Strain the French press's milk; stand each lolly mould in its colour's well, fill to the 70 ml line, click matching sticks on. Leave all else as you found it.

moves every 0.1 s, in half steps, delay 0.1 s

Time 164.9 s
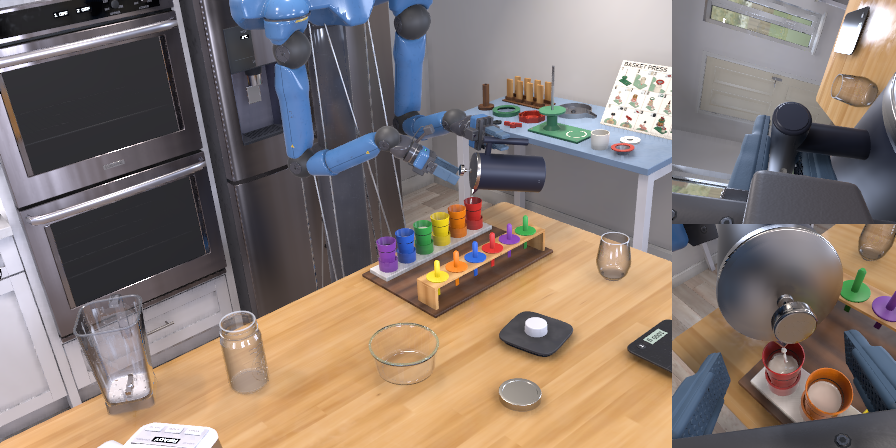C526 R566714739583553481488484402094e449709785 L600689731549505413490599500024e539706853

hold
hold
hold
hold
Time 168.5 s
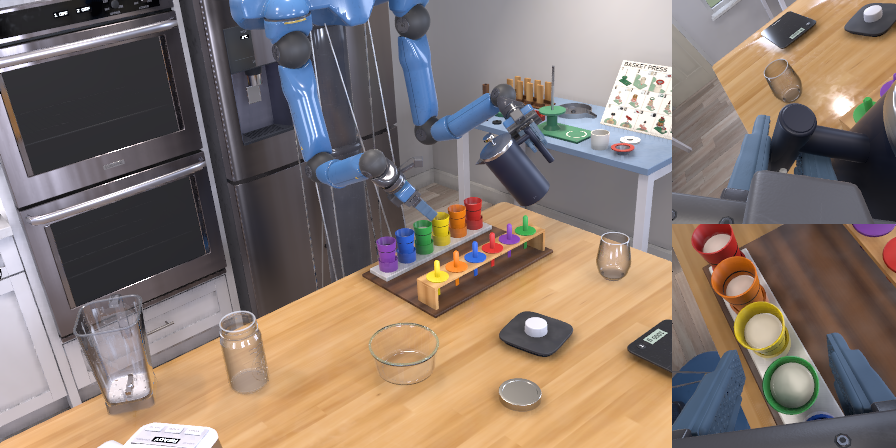C526 R540725708562577518528499404068e465706763 L624693730524540412414552500024e556708828

L496492502499500538500
L494494504499500540500
L494494504499498540500
L498494504499496538500
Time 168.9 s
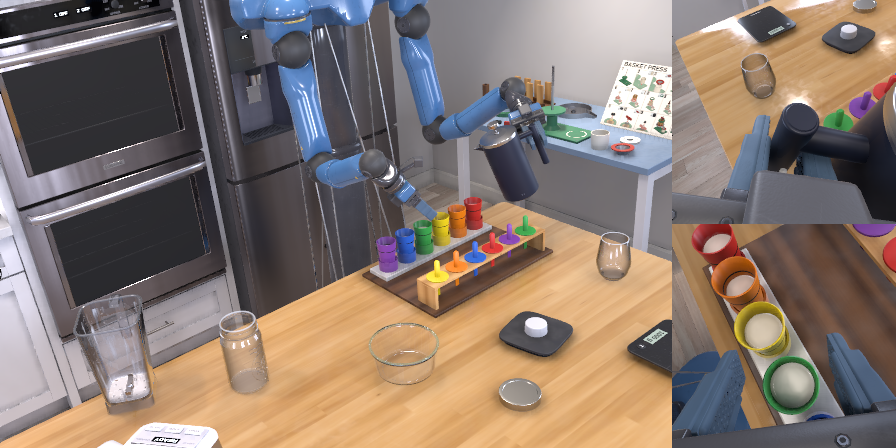C526 R540725708562577518528499404068e465706763 L624692730511545411403525500024e562707824

L510490507498490530500
L521488512498484526500
L535484517499478520500
R498498502 L549478520497474516500
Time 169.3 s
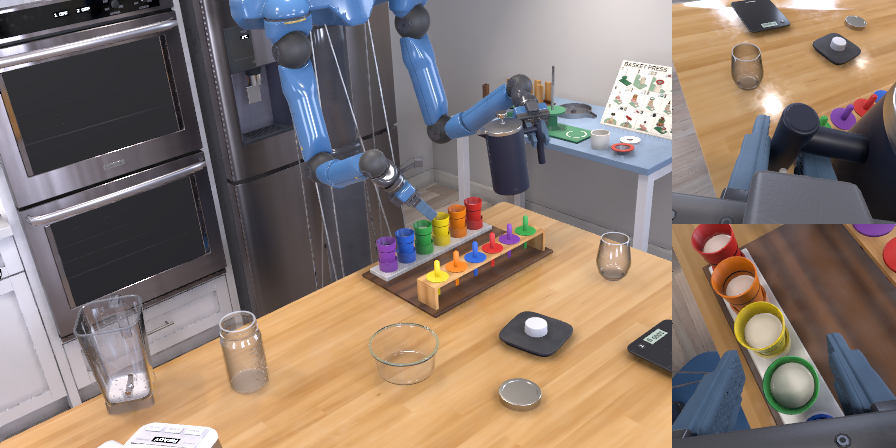C526 R540725708562577518528499404068e465706763 L626692732508546412400503493024e565706822

L560474525497468514500
L566472529499464510500
L566472531498464506500
L560474531498466504500
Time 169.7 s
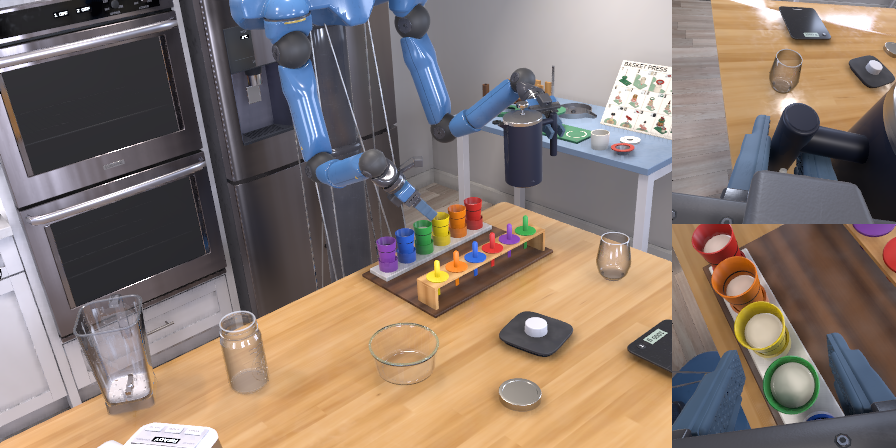C526 R540725708562577518528499404068e465706763 L640688736525547415405496469024e569705821

L548478528498472504500
L535480521498478504500
L523484516498486506500
L513486511496492506500
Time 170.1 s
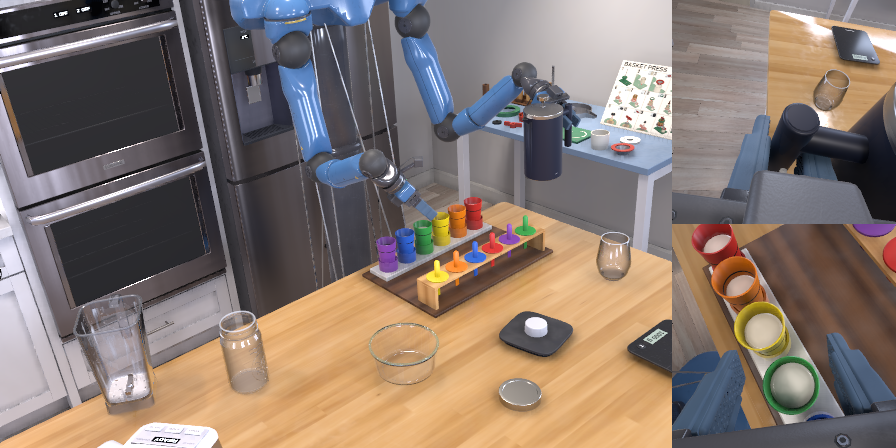C526 R540725708562577518528499404068e465706763 L652684742544547423414497449024e571704820

L504492506496496504500
L498494504496498504500
L496494502496500506500
L496492502495500508500
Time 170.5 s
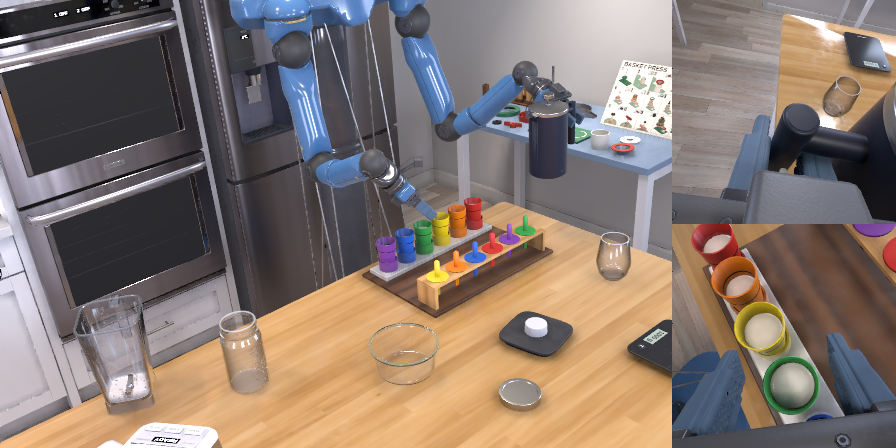C526 R540725708562577518528499404068e465706763 L654683743547547425416497445024e572704820

hold
L496494502496500506500
R498500502
R498508502
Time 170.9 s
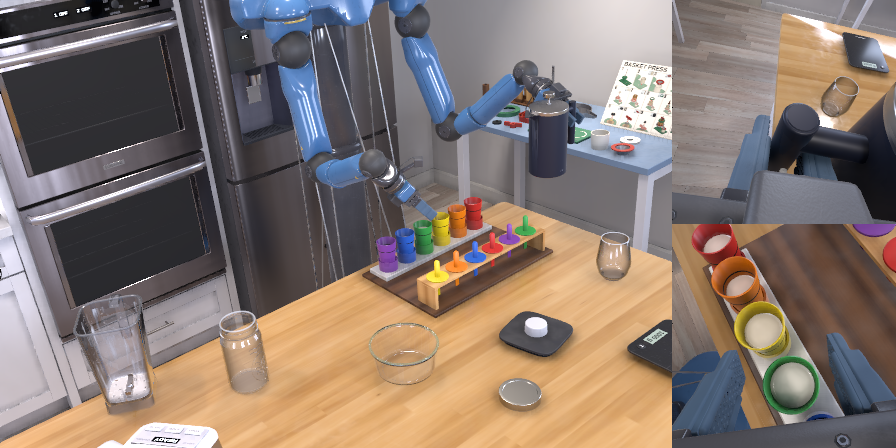C526 R540725708562577518528499404068e465706763 L654683743546547425416495446024e572704820

R498518502
R498534502
R496546500
R496546500500500502500
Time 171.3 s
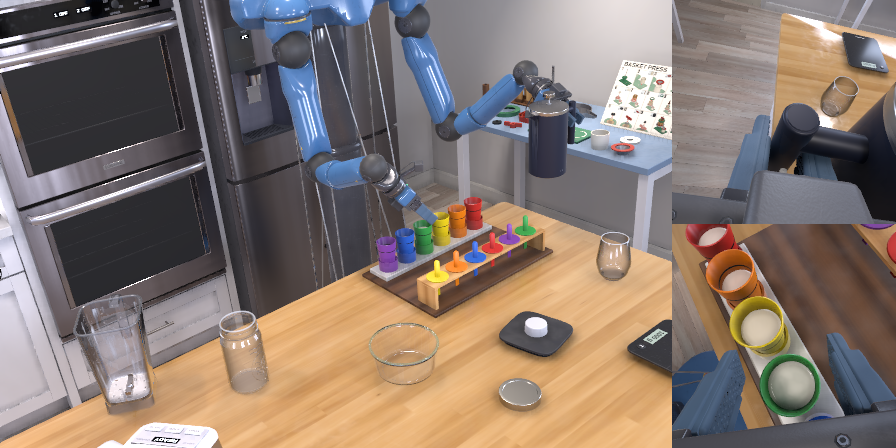C526 R540730708562577518529500404068e464706764 L654683743546547425416495446024e572704820

R498538500
R498526502
R498512502
R498504502
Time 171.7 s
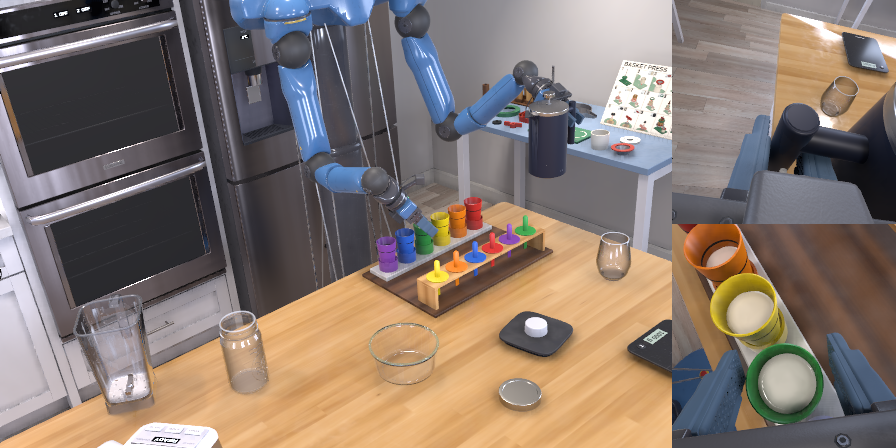C526 R540739708561577518529500404068e464706765 L654683743546547425416495446024e572704820

hold
hold
R498498502500500500476
hold
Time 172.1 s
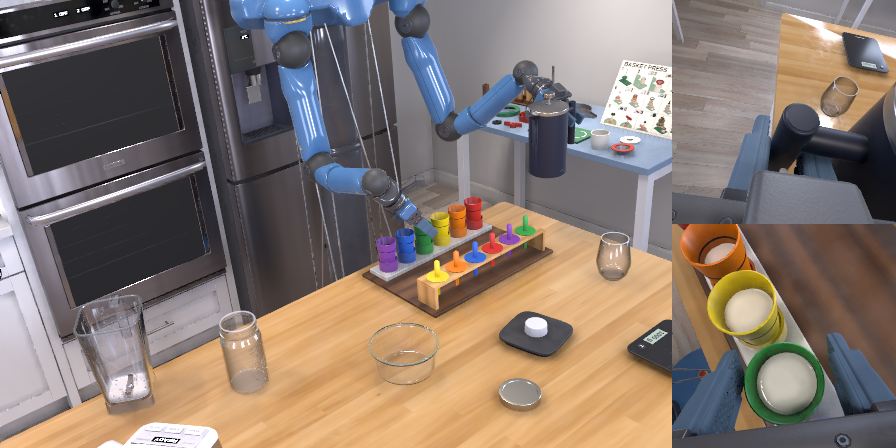C526 R540739708561577518529500404068e464706765 L654683743546547425416495446024e572704820

hold
hold
hold
hold
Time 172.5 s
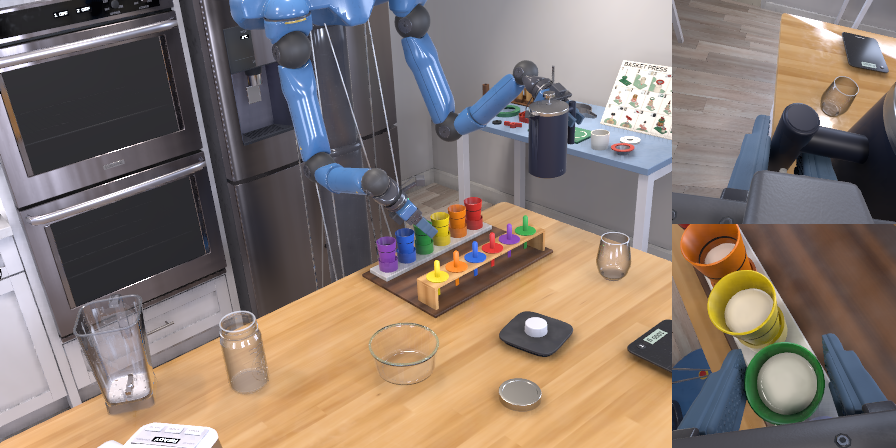C526 R540739708561577518529500404055e464706765 L654683743546547425416495446024e572704820

hold
hold
hold
hold
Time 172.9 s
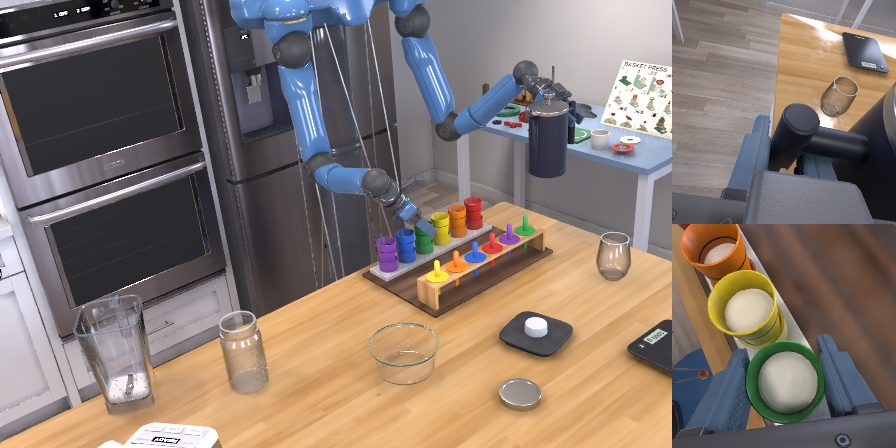C526 R540739708561577518529500404053e464706765 L654683743546547425416495446024e572704820

R498496500
R498494500500500498500
R498488502
R498482502
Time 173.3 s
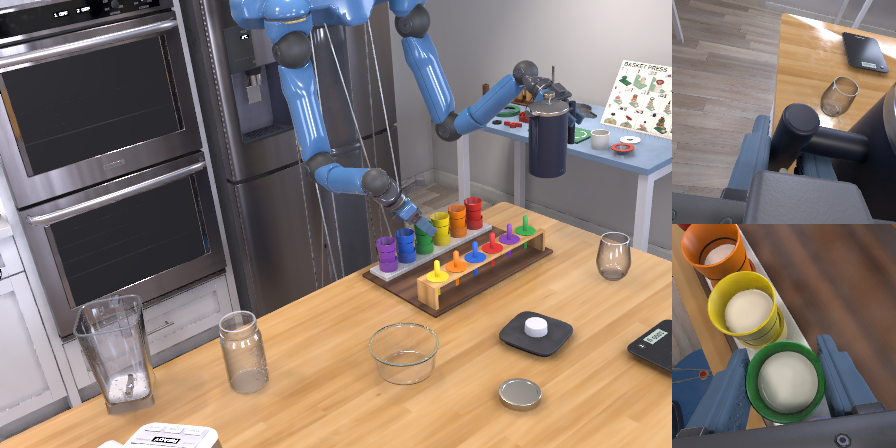C526 R540739708562577518529500404053e464706765 L654683743546547425416495446024e572704820

R498474502
R498466502
R498458502
R498450500
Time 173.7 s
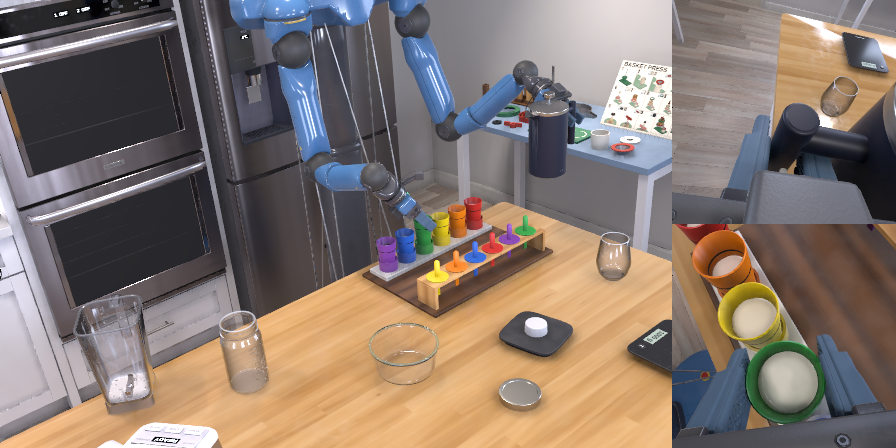C526 R540734708562577518528500404053e464706764 L654683743546547425416495446024e572704820

R498446502
R500446504
R504450506
R507454509
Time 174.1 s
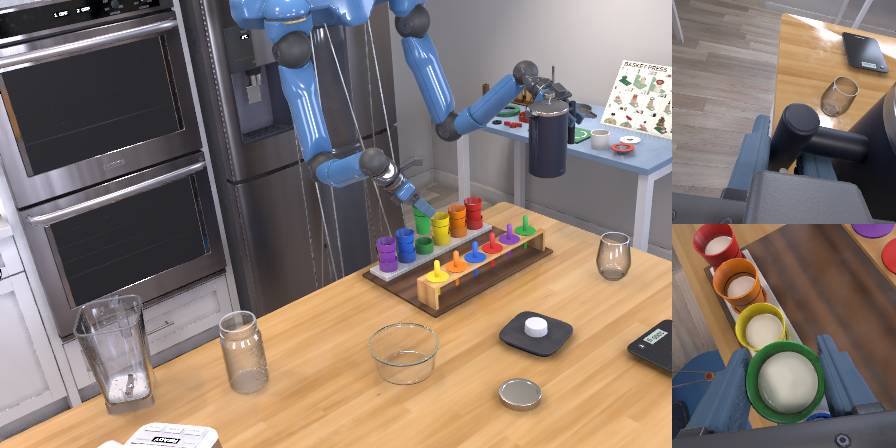C526 R541721708562577518528500404053e466705761 L654683743546547425416495446024e572704820

R515464513
R521474520
R528482526500498498500
R534488529500496498500
